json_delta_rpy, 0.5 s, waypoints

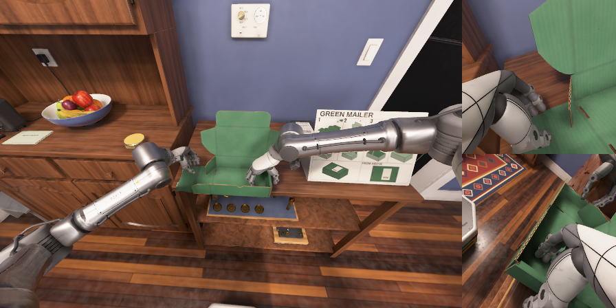R 590 -99 831, 0 -24 -97, -1 97 -24, 70, tips 12 8 134, 25 94 136, 7 94 136, -12 94 131. L 649 202 846, 10 -38 -92, -99 -2 -10, 32, tips 15 -27 134, 25 -75 136, 7 -75 135, -12 -75 131. Base. Camera 166 7 1365, 74 5 -67, 7 -100 0

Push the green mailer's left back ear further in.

{"right": {"position": {"x": 0.2, "y": 0.0, "z": -0.1}, "rotation": {"roll": -0.1, "pitch": 0.0, "yaw": 0.0}, "thumb": {"thumb_x": -0.4, "thumb_y": 0.1, "thumb_z": 0.0}, "index": {"index_x": 0.3, "index_y": -0.8, "index_z": -0.3}, "middle": {"middle_x": 0.0, "middle_y": 0.2, "middle_z": 0.0}, "ring": {"ring_x": 0.0, "ring_y": 0.0, "ring_z": -0.1}}, "left": {"position": {"x": -4.6, "y": -2.4, "z": -0.2}, "rotation": {"roll": -3.4, "pitch": -2.3, "yaw": 0.0}, "grip": 0.30, "thumb": {"thumb_x": 0.2, "thumb_y": -0.1, "thumb_z": 0.0}, "index": {"index_x": 0.4, "index_y": 0.7, "index_z": -0.7}}, "base": {"forward": -0.1, "left": 0.1, "turn_left": 0.0}}
